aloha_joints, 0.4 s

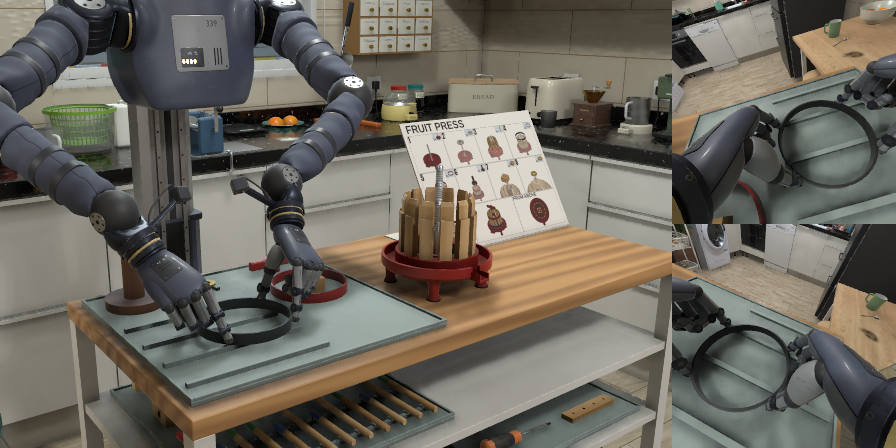R joints 52 50 -80 74 81 -22 23, 606 -264 34, -2 40 -92, 100 6 0, 57, tips 12 -1 125, 14 98 126, 7 43 71, -10 40 63, -21 39 57. L joints 62 1 -100 61 26 -43 105, 599 -134 34, 3 -40 -91, -100 -6 0, 56, tips 12 2 125, 13 -96 126, 6 -44 72, -10 -40 64, -21 -39 58. Torso joints 882. Base. Camera 1585 -772 499, -76 59 -27, 61 79 0
[1.088, 0.009, -1.748, 1.069, 0.459, -0.747, 1.825, 0.59, 0.012, 0.002, 0.125, 0.013, -0.096, 0.126, 0.006, -0.044, 0.072, -0.010, -0.040, 0.064, -0.021, -0.039, 0.058, 0.900, 0.880, -1.391, 1.300, 1.408, -0.385, 0.408, 0.59, 0.012, -0.001, 0.125, 0.014, 0.098, 0.126, 0.007, 0.043, 0.071, -0.010, 0.040, 0.063, -0.021, 0.039, 0.057, 0.882, 0.000, 0.000, 0.000]

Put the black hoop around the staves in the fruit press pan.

[1.152, 0.039, -1.752, 1.168, 0.508, -0.801, 1.832, 0.38, 0.017, -0.015, 0.126, 0.015, -0.080, 0.128, 0.006, -0.044, 0.067, -0.010, -0.040, 0.059, -0.020, -0.040, 0.054, 0.942, 0.921, -1.386, 1.401, 1.315, -0.441, 0.538, 0.40, 0.018, 0.015, 0.125, 0.015, 0.083, 0.129, 0.007, 0.043, 0.066, -0.010, 0.041, 0.058, -0.021, 0.040, 0.054, 0.881, 0.000, 0.000, 0.000]
